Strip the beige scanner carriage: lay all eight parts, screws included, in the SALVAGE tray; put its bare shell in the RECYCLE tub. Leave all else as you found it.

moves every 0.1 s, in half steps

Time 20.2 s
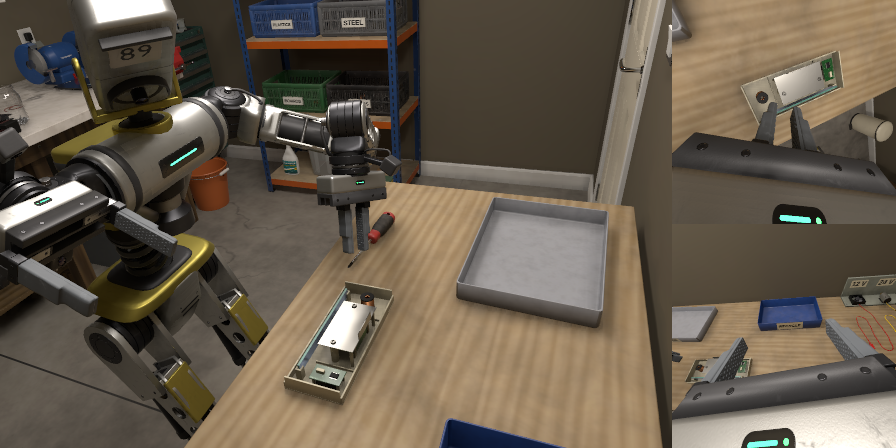C531 R444572351584542466469486406110e331576365 L497623428498594465421477444020e503607510

L493518483526476502500e508454455
L493518483526474504500e504456452
L494518480526474504500e500460450
L492522481526476504500e498458452
L493528483526478504500e494464452
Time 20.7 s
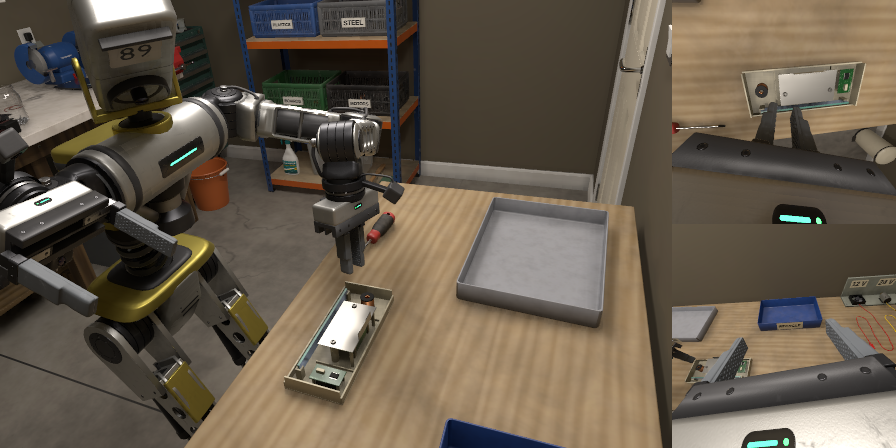C531 R444572351584542466469486406110e331576365 L495628423501599489437492423020e504595497

L495536486520482502500e493476464
L497542492512488501500
L498528496
L498510498
L500500500500500500500
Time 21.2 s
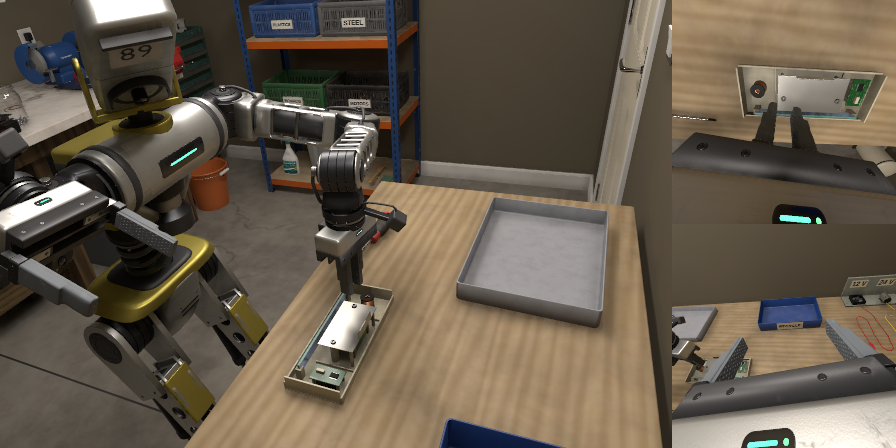C531 R444572351584542466469486406110e331576365 L494636421500600500445500417020e502594491

hold
L500504500
L500526500
L500548502
L500550502
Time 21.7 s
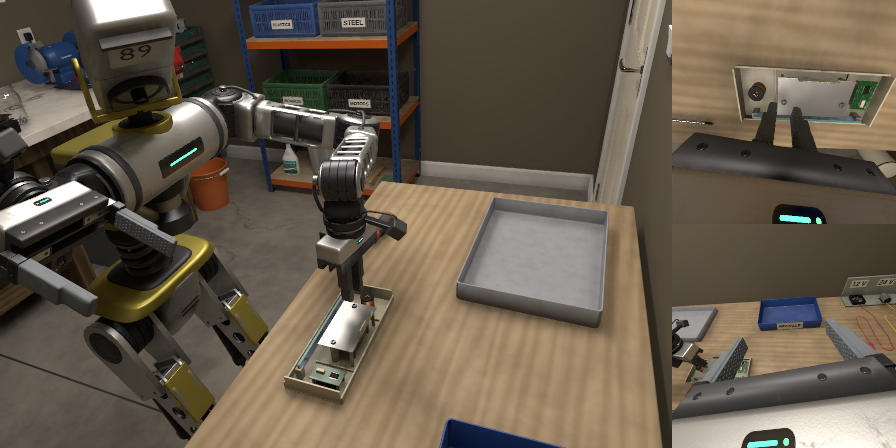C531 R444572351584542466469486406110e331576365 L494641421500600500445500417020e502596492

L500540500
L500524500
hold
L500502500
hold
hold
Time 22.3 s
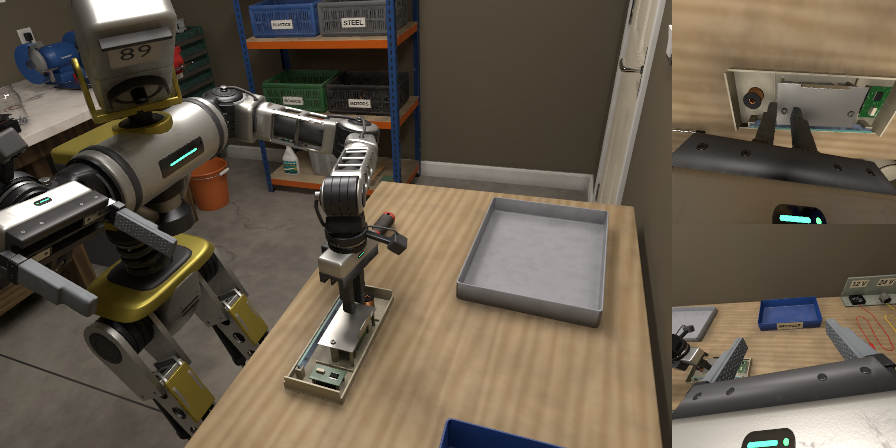C531 R444572351584542466469486406110e331576365 L494646421500600500445500417020e502599493

L500502500500546500500
L500500500500592500500
L500498500500610500500
L500498500500610500500
L500498500500610500500
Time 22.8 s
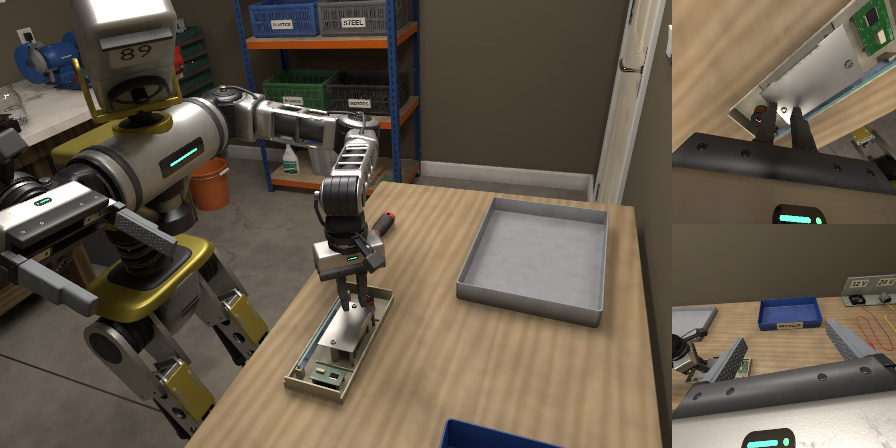C531 R444572351584542466469486406110e331576365 L494646421500600500401500485020e502596493

L500498500500610500500
L502498500500612500500
L500500500500612500500
L500500500500610500500
L500500500500610500500
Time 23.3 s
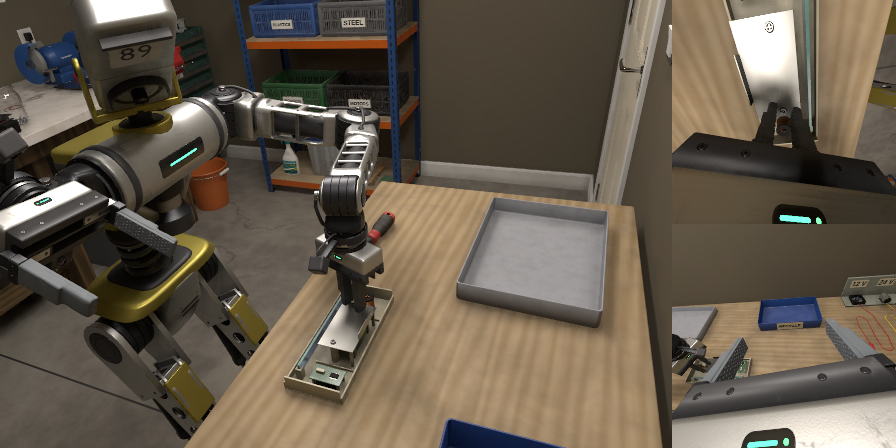C531 R444572351584542466469486406110e331576365 L494646421500600500437500577020e503594493

L500500500500610500500
L500500500500612500500
L500500500500612500500
L500500500500610500500
L500500500500610500500
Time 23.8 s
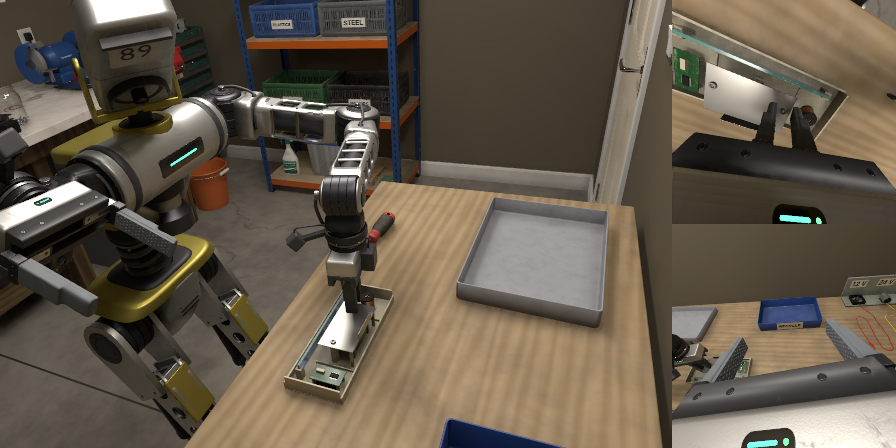C531 R444572351584542466469486406110e331576365 L494646421500600500533500594020e503591493

L500500500500612500500
L500500500500612500500
L500500500500610500500
L500500500500610500500
L500500500500604500500
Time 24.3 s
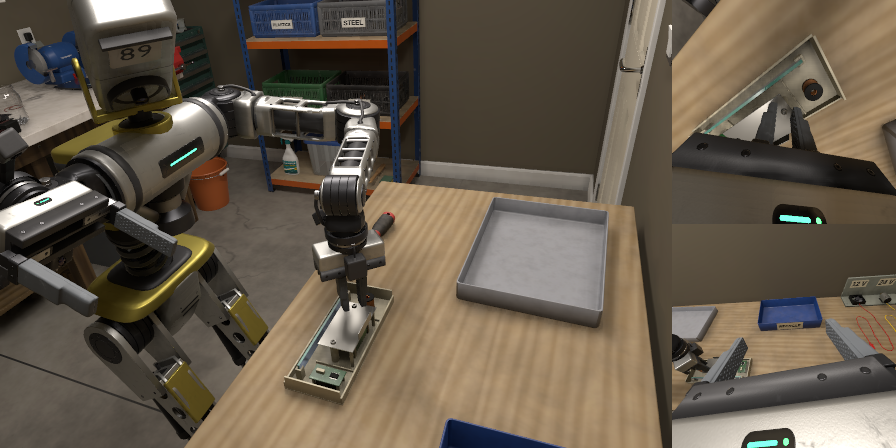C531 R444572351584542466469486406110e331576365 L494646421500600500598500520020e503590493

L500500500500566500500
hold
hold
L500500500500500500480
hold
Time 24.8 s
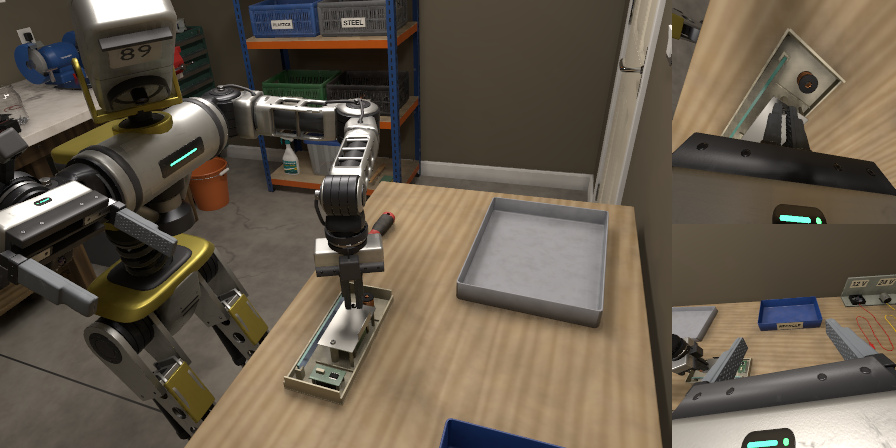C531 R444572351584542466469486406110e331576365 L494646421500600500600500501007e503590493

L500500500
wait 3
L500500500500454500500
L500500500502406500500
L500500500502388500500
L502500500500388500500
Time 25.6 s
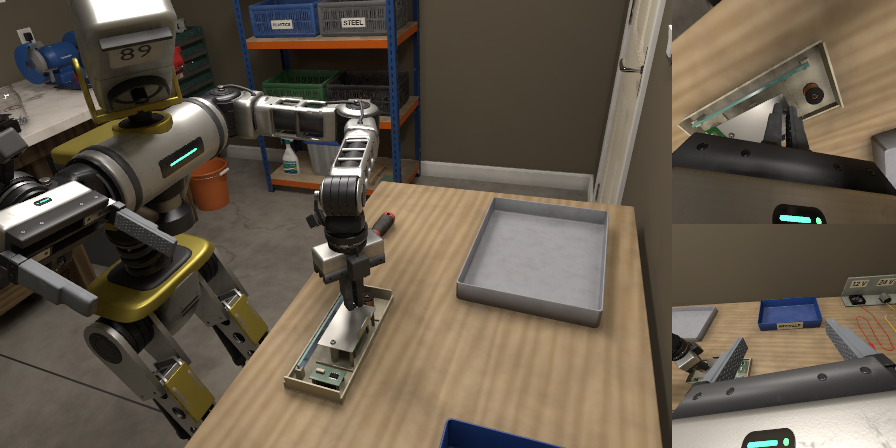C531 R444572351584542466469486406110e331576365 L494646421500600500585500552007e503590492

L502500500500388500500
L500500500500388500500e498514500
L500500500500388500500
L500500500500388500500
L500500500500386500500
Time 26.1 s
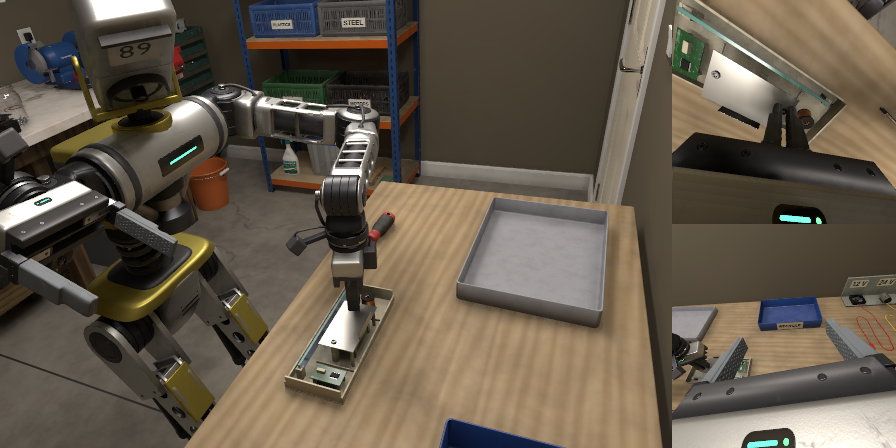C531 R444572351584542466469486406110e331575366 L494646421500600500498500600007e503593493

L500500500500386500500
L500500502500388500500
L500500502500388500500
L500500500500388500500
L498500500500388500500
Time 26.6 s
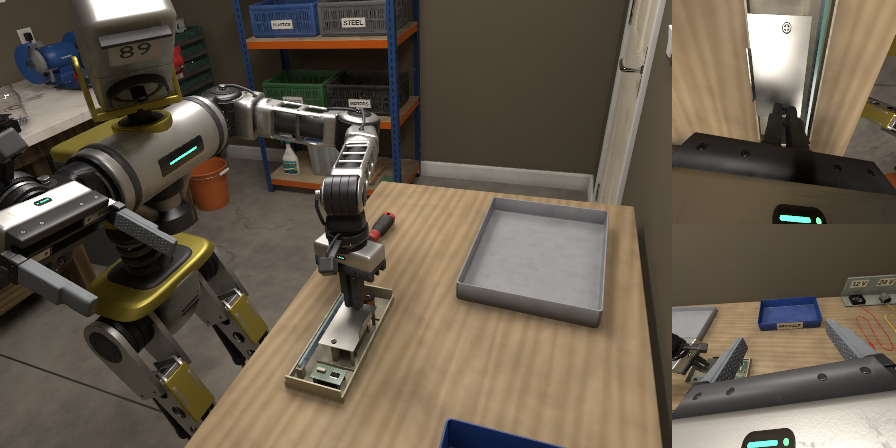C531 R444572351584542466469486406110e331575366 L495646421500600500412500548007e502594493

L498500500500388500500
L500500500500386500500
L500500500500386500500
L500500500500388500500
L500500500500388500500
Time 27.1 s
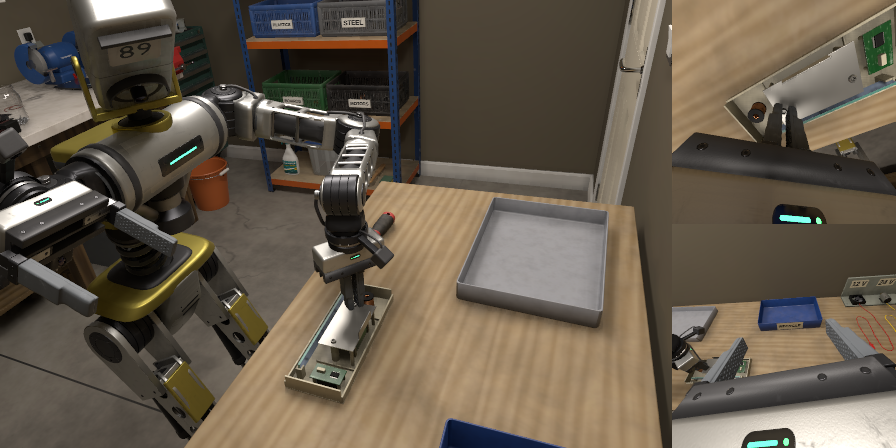C531 R444572351584542466469486406110e331575366 L494646421500600500414500448007e502597493

L500500498500388500500
L498500498500388500500
L498500500500388500500
L500500500500388500500
L500500500500386500500
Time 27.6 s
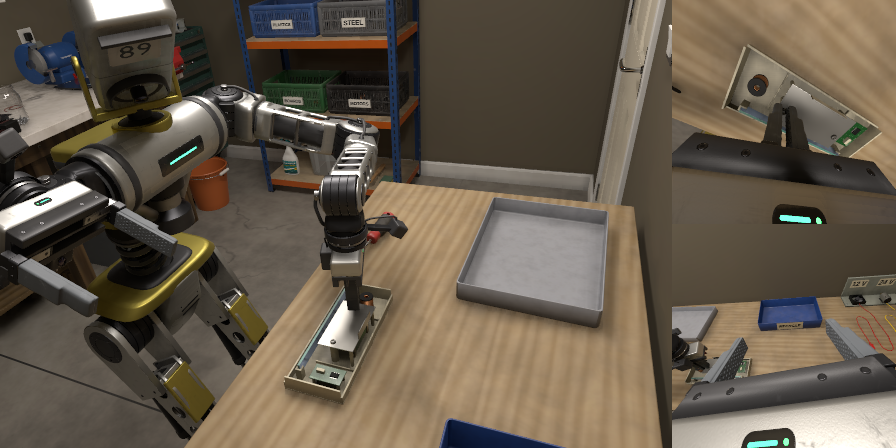C531 R444572351584542466469486406110e331575366 L494646421500600500501500400007e501600492

L500500500500386500500
L500500500500388500500
L500500500500388500500
L500500498500394500510
L500500500500434500509
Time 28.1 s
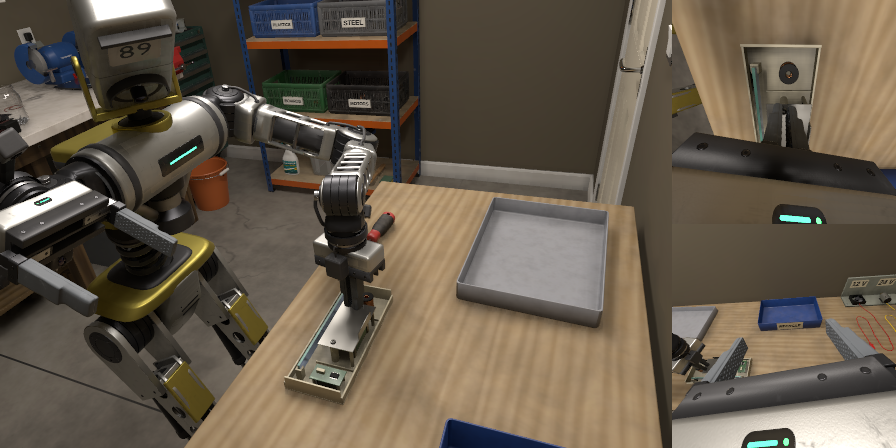C531 R444572351584542466469486406110e331575366 L494646421500600500586500449017e500603492

L500500500498476500500
hold
L500500500500508500500
L500500500502548500500
L500500500500588500500
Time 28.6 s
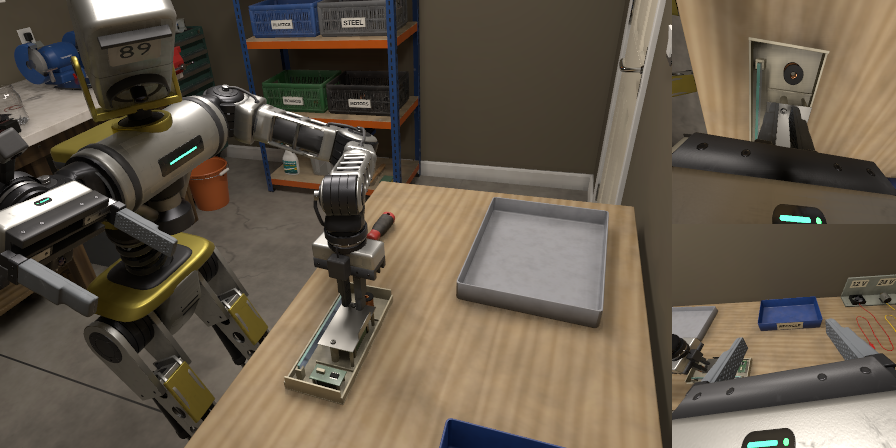C531 R444572351584542466469486406110e331575366 L494646421500600500584500446016e500603492

L500500500500608502500
L500500500500612500500
L500500500500612500500
L500500500500612500500
L500500500500614500500
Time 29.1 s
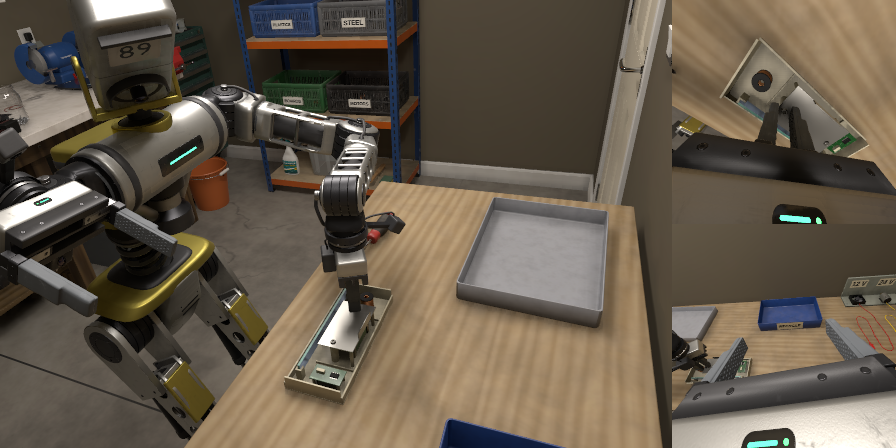C531 R444572351584542466469486406110e331575366 L494646421500600500498500400016e501599492

L500500500500614500500e502496500
L500500500500612500500
L500500500500612500500
L500498500500612500500
L500500500500612500500
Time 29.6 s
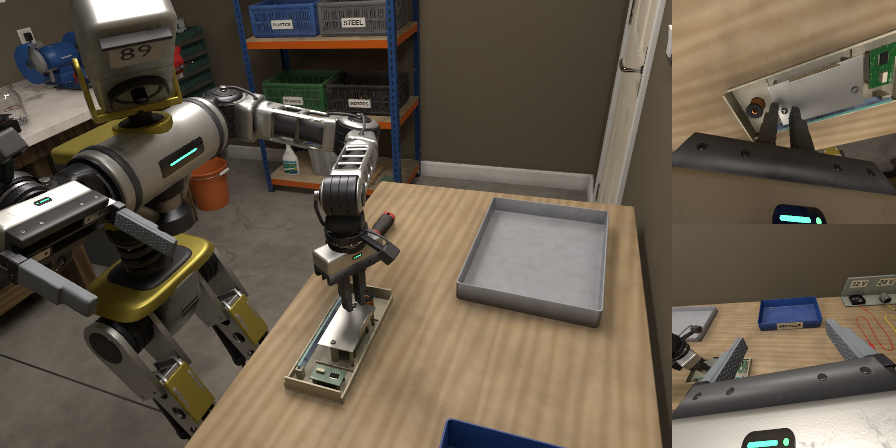C531 R444572351584542466469486406110e331576365 L494646421500600500413500451016e502597492

L500500500500612500500
L500500500500614500500
L500500500500614500500
L500500500500612502500
L500500500500612502500
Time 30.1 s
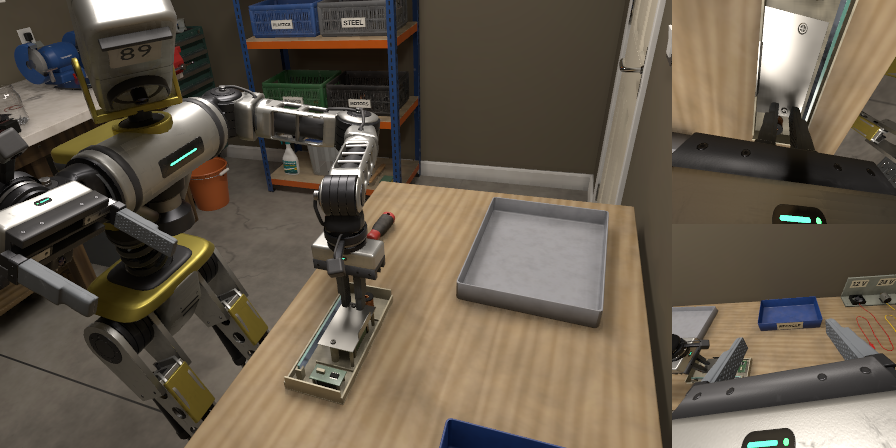C531 R444572351584542466469486406110e331576365 L494646421500600500414500551016e503594493

L502500500500612500500
L500500500500612500500
L500500500500612500500
L500500500500612500500
L500500500500612500500
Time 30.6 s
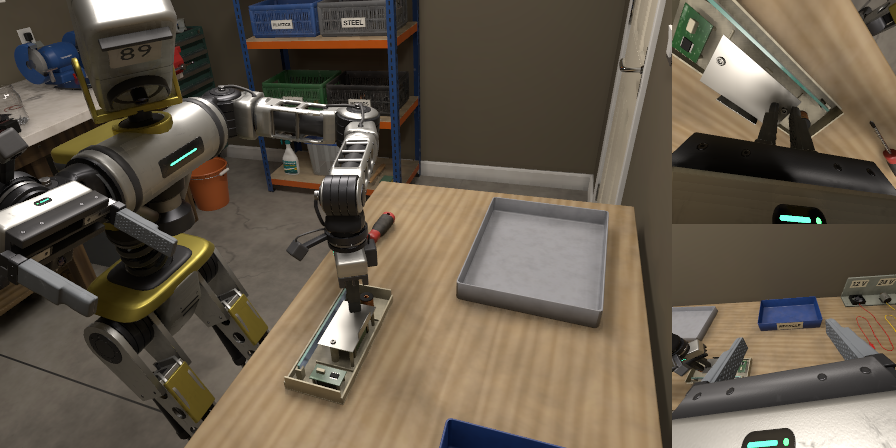C531 R444572351584542466469486406110e331576365 L494646421500600500501500600016e503592493

L500500500500614500500
L500500500500614500500
L500500500500612500500
L500500500500612500500
L500500500500612500500
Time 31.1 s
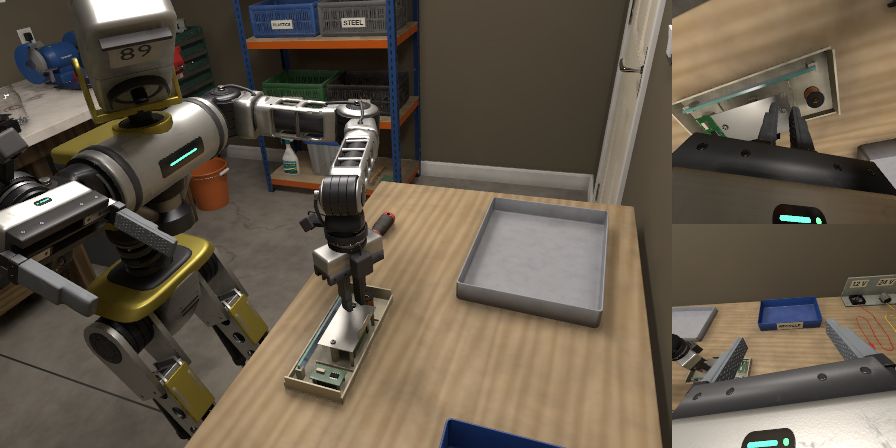C531 R444572351584542466469486406110e331576365 L494646421500600500587500549016e503590493

L500500500500604500500
L500500500500566500500
L500500500500526500500
hold
L500500500500500500484
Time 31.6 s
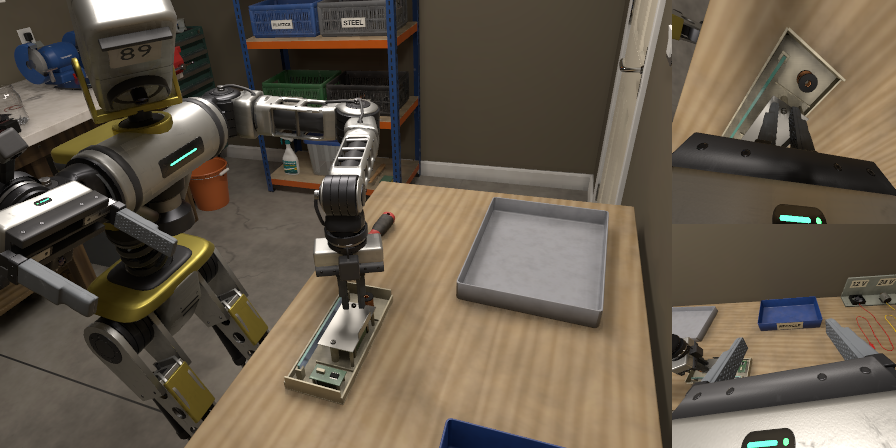C531 R444572351584542466469486406110e331576365 L494646421500600500600500500016e503589493

hold
hold
hold
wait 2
L500500500500452500500
L500500500500406500500
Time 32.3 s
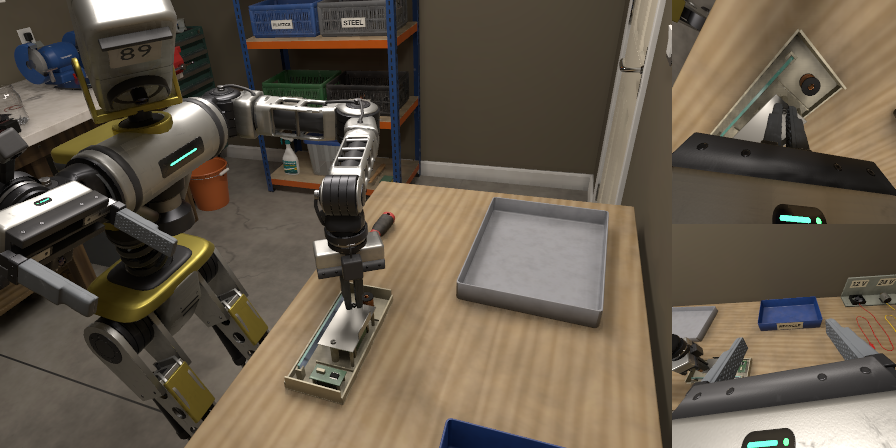C531 R444572351584542466469486406110e331576365 L494646421500600500597500524007e503590493

L500500500500390500500
L500500500500388500500
L500500500500388500500
L500500500500388500500
L502500500500388500500
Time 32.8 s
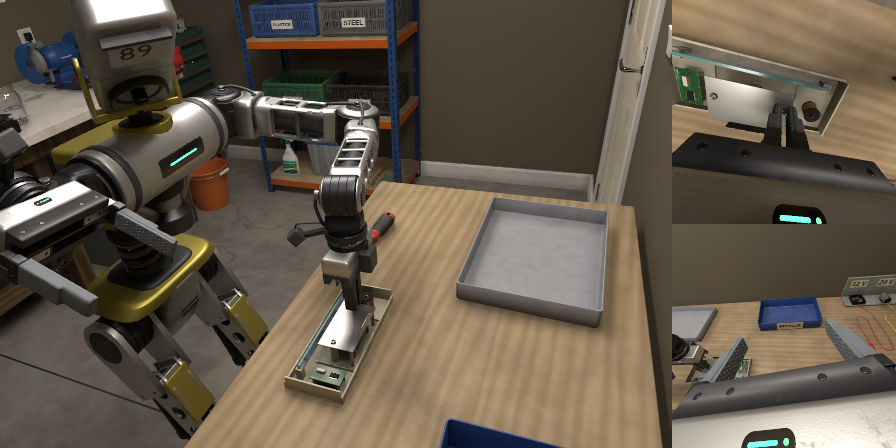C531 R444572351584542466469486406110e331576365 L494646421500600500529500596007e503591493

L502500500500386500500e498516498
L500500500500386500500
L500500500500388500500
L500500500500388500500
L500500500500388500500
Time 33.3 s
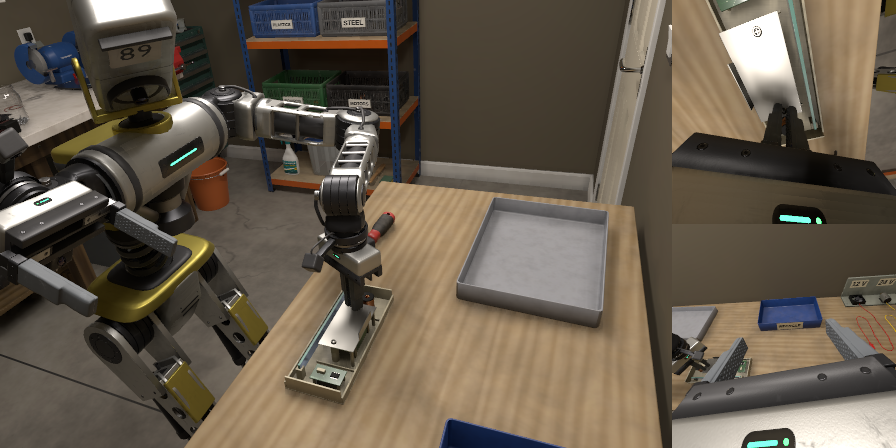C531 R444572351584542466469486406110e331576365 L494646421500600500432500573007e503594493

L500500500500388500500
L500500500500388500500
L500500500500386500500
L500500500500386500500
L500500500500388500500
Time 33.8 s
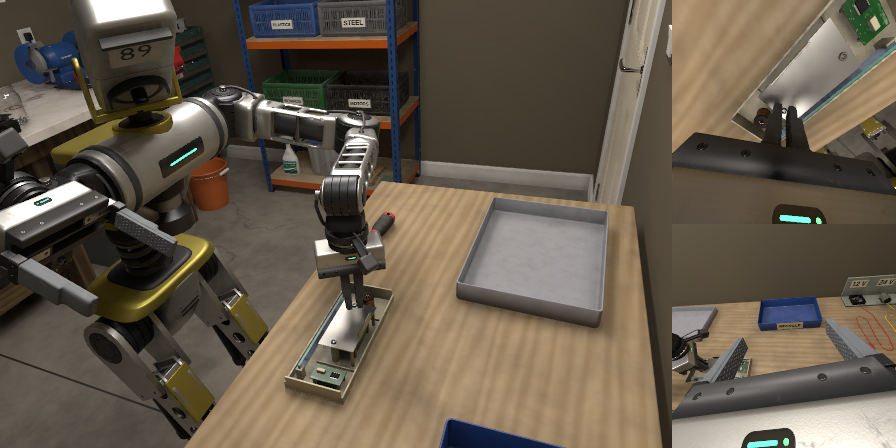C531 R444572351584542466469486406110e331576365 L494646421500600500403500477007e502596492

L500500500500388500500
L500500500500388500500
L498500500500388500500
L498500500500388500500
L500500500500388500500
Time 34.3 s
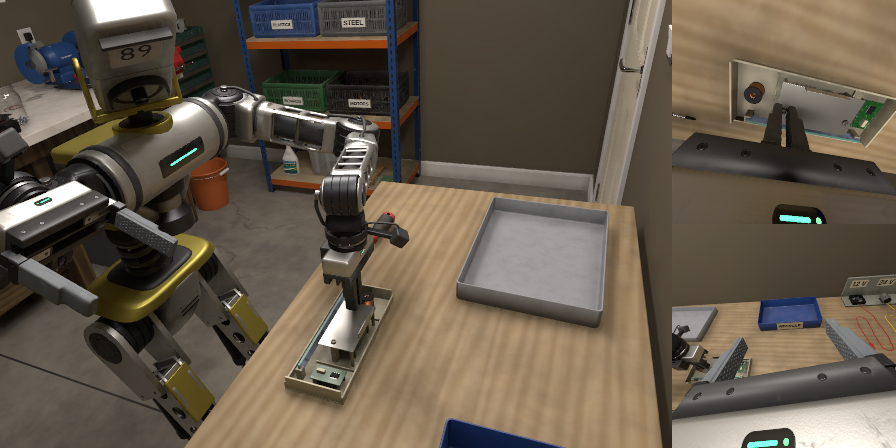C531 R444572351584542466469486406110e331576365 L494646421500600500470500405007e502598492

L500500500500386500500
L500500500500386500500
L500500500500388500500
L500500500500388500500
L500500500500388500500
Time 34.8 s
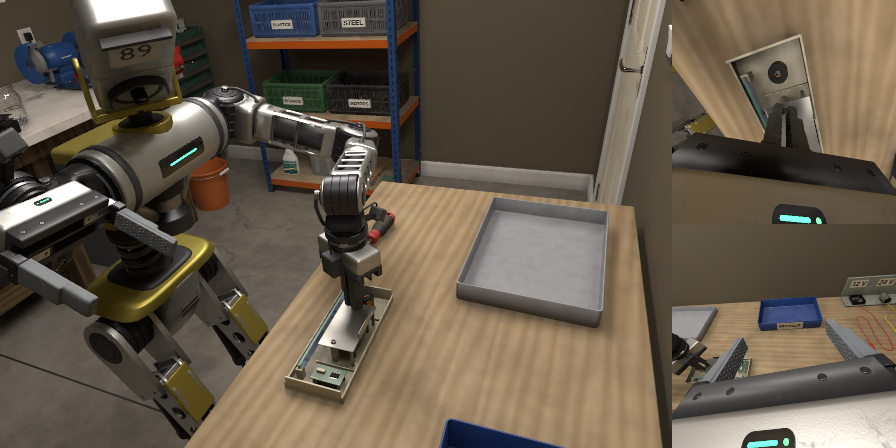C531 R444572351584542466469486406110e331576365 L494646421500600500568500427007e501602492

L500500500500394500510
L500500500500434500509
L500500500500476500500
L500500500
L500500500500508500500
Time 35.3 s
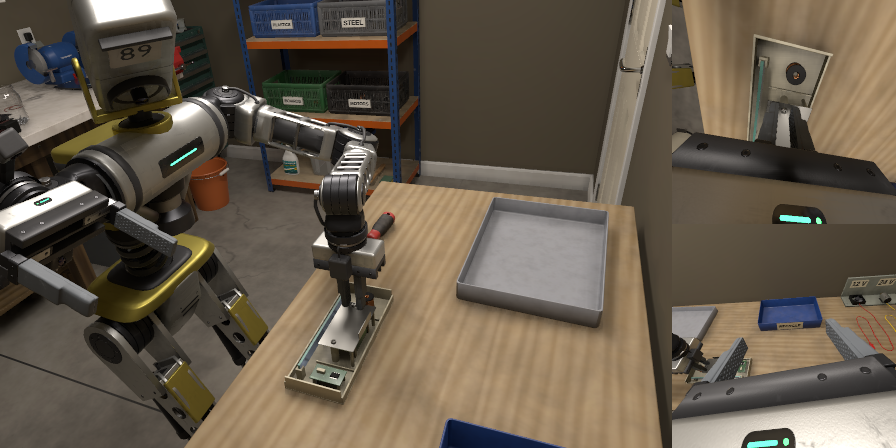C531 R444572351584542466469486406110e331576365 L494646421500600500591500458016e500603492

L500500500500546500500
L500500500500588500500
L500500500500608500500
L500500500500612500500
L500500500500614500500
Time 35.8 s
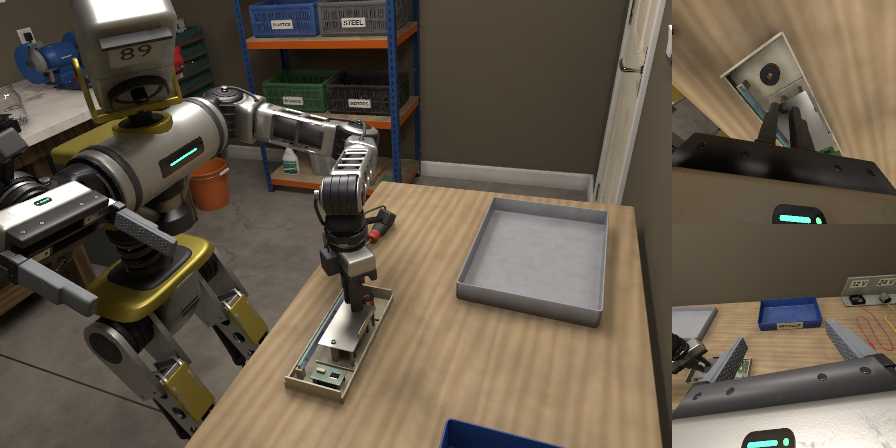C531 R444572351584542466469486406110e331576365 L494646421500600500529500404016e501600492

L500500500500614500500
L502500500500612500500
L500500500500612500500
L500500500500612500500
L500500500500612500500
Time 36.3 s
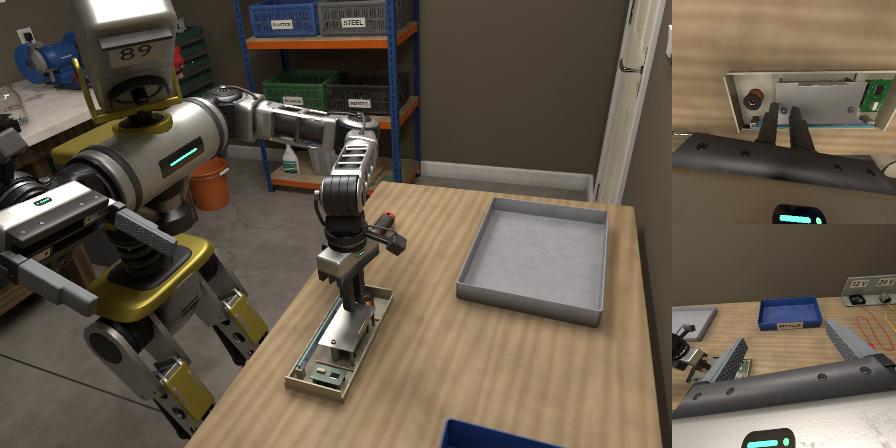C531 R444572351584542466469486406110e331576365 L494646421500600500432500427016e502597492

L500500500500612500500
L500500500500614500500
L500500500500614500500
L500500500500612500500
L500500500500612500500
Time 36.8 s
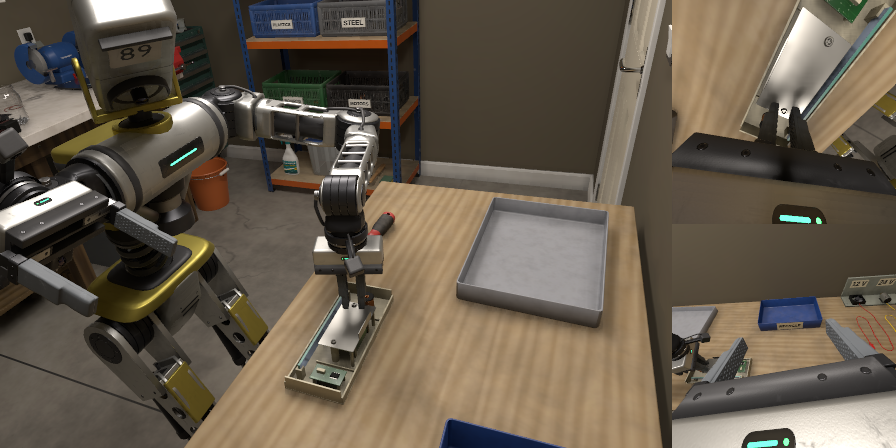C531 R444572351584542466469486406110e331576365 L494646421500600500403500522016e503594493

L500500500500612500500
L500498500500612500500
L500500500500612500500
L500500500500612502500
L500500500500614502500
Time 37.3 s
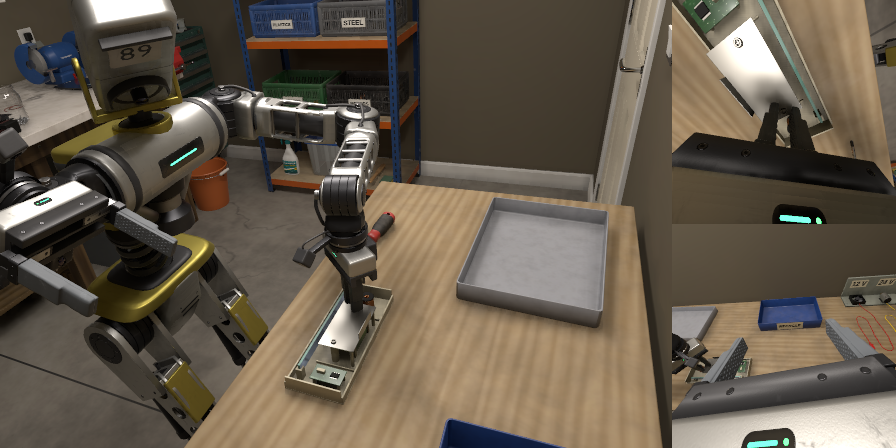C531 R444572351584542466469486406110e331576365 L494646421500600500470500595016e503592493

L500500500500614500500
L500500500500612500500
L500500500500612500500
L500500500500612500500
L500500500500612500500
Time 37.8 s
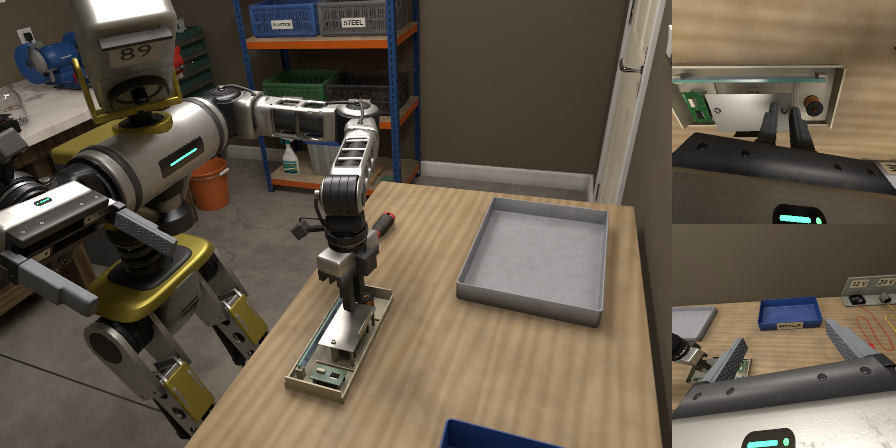C531 R444572351584542466469486406110e331576365 L494646421500600500568500574016e503590493

L500500500500612500500
L500500500500612500500
L500500500500606500500
L500500500500568500500
hold
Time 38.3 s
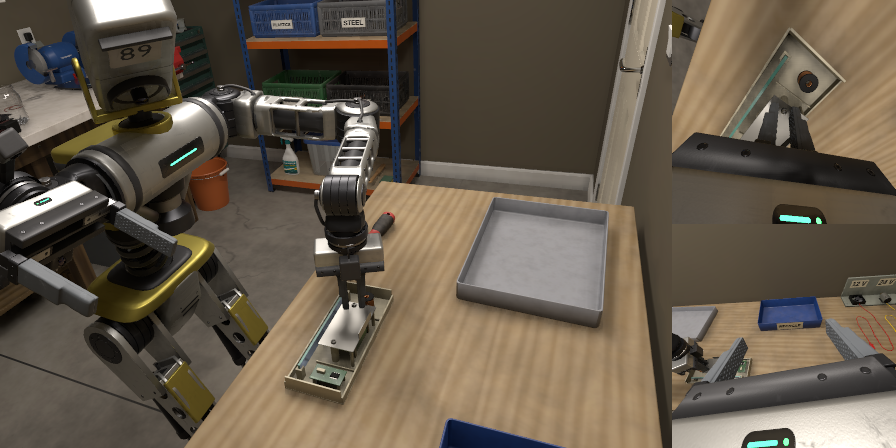C531 R444572351584542466469486406110e331576365 L494646421500600500600500501016e503589493

hold
L500500500500500500484
hold
hold
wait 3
L500500500500454500500
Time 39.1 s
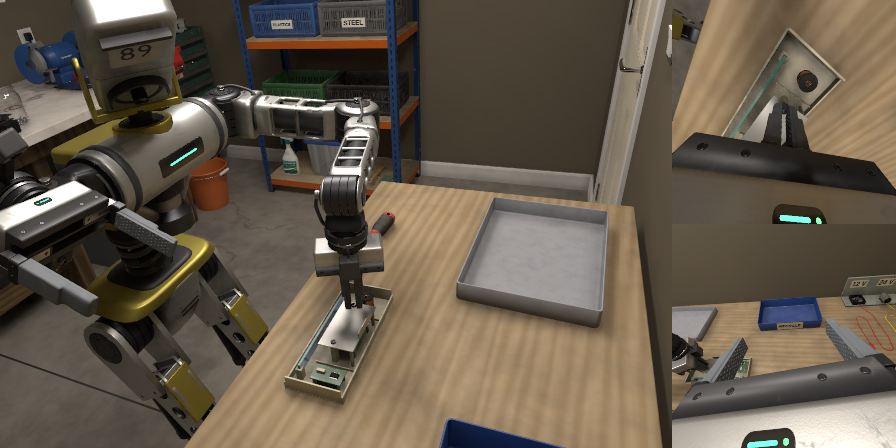C531 R444572351584542466469486406110e331576365 L494646421500600500600500501007e503589493

L500500500500406500500
L500500500500388500500e500510504
L500500500500388500500
L500500500500388500500
L500500500500388500500
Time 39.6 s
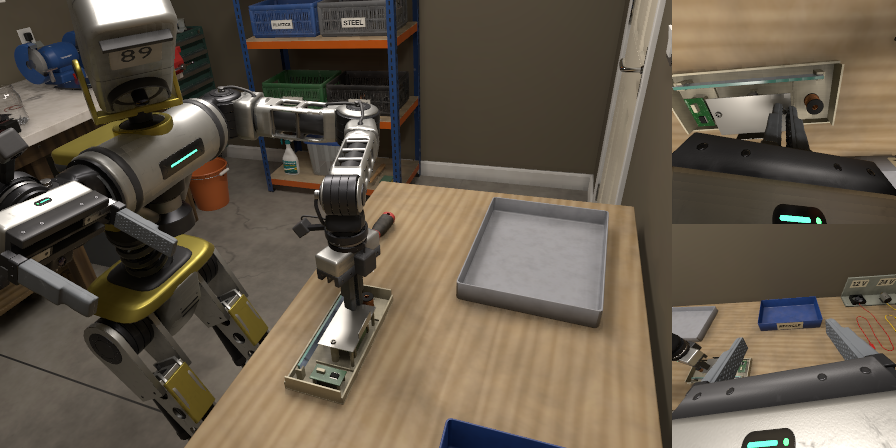C531 R444572351584542466469486406110e331577365 L494646421500600500557500582007e503591493

L500500500500388500500
L500500500500388500500
L500500500500386500500
L500500500500386500500
L500500500500388500500
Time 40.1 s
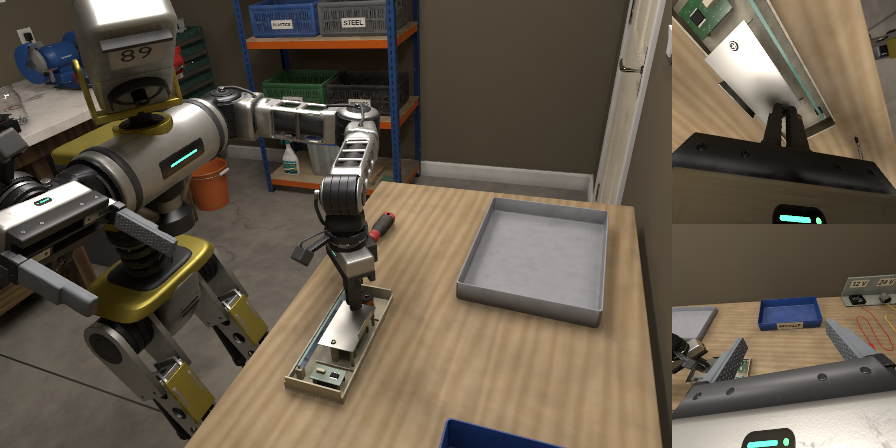C531 R444572351584542466469486406110e331576365 L494646421500600500457500590007e503592493

L500500500500388500500e498512500
L500500500500388500500
L500500500500388500500
L500500500500388500500
L500500500500386500500
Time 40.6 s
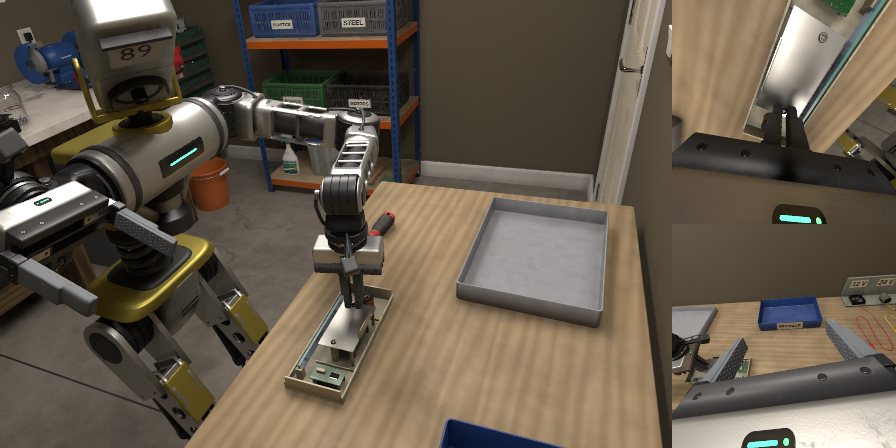C531 R444572351584542466469486406110e331576365 L494646421500600500400500509007e503594493

L500500500500386500500
L500500500500388500500
L500500500500388500500
L500500500500388500500
L500500500500388500500
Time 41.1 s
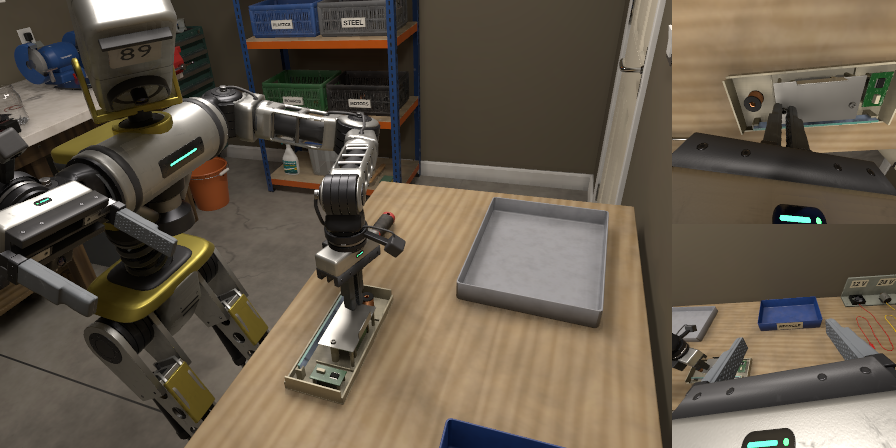C531 R444572351584542466469486406110e331576365 L494646421500600500442500418007e502597493

L500500500500388500500
L500500500500386500500e496518498
L500500500500386500500
L500500500500388500500
L500500500500388500500
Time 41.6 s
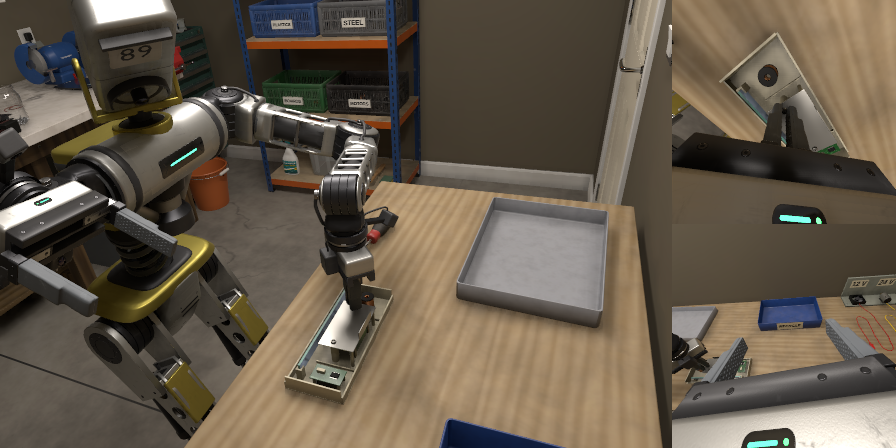C531 R444572351584542466469486406110e331576365 L494646421500600500542500409007e501601492

L500500500500388500500
L500500500500394500510
L500500500500434500508
L500500500500476500500
hold
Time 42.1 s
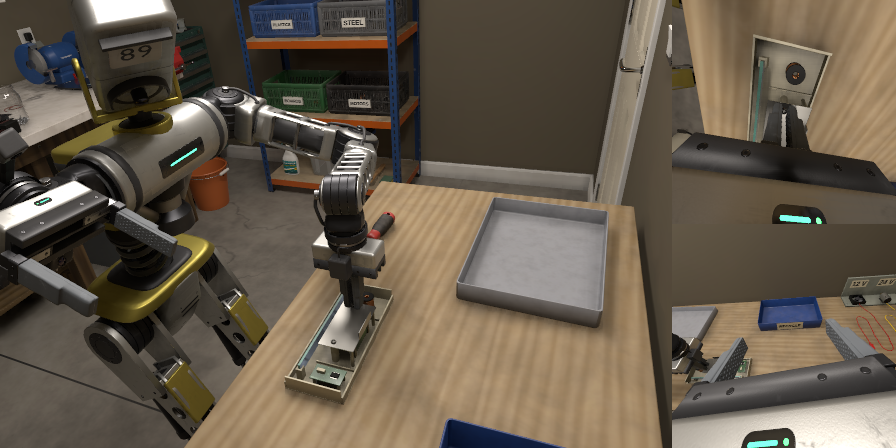C531 R444572351584542466469486406110e331576365 L494645421500600500591500459007e500603492

hold
hold
L500500500500508500500
L500500500500546500500
L500500500500588500500
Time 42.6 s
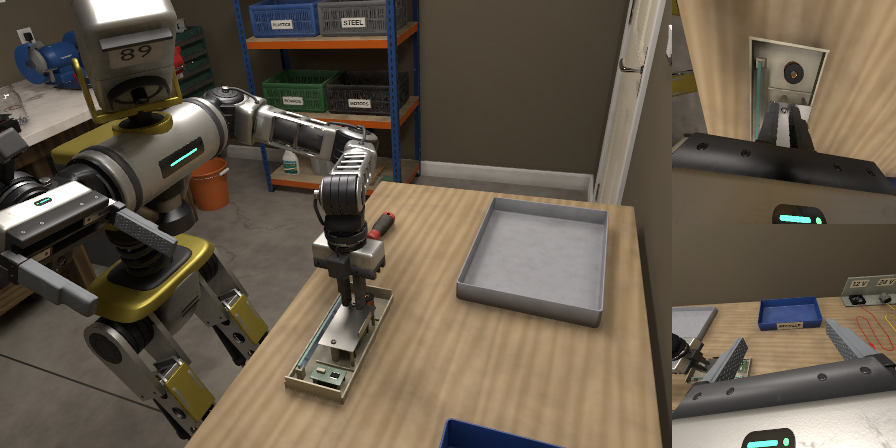C531 R444572351584542466469486406110e331576365 L494645421500600500585500447015e501603492

L500500500500608500500
L500500500500612500500
L500500500500614500500
L500500500500614500500
L500500500500612500500
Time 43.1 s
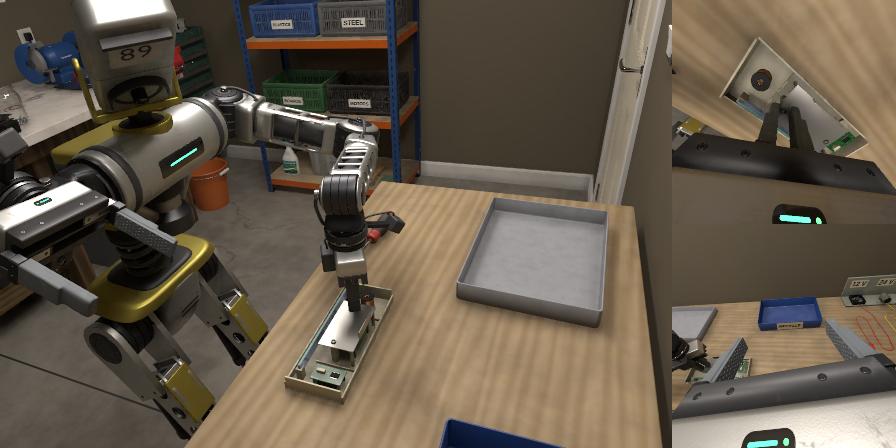C531 R444572351584542466469486406110e331576365 L494646421500600500498500400015e502599492

L500500500500612500500
L500500500500612500500
L500500500500612500500
L500500500500612500500
L500500500500612500500
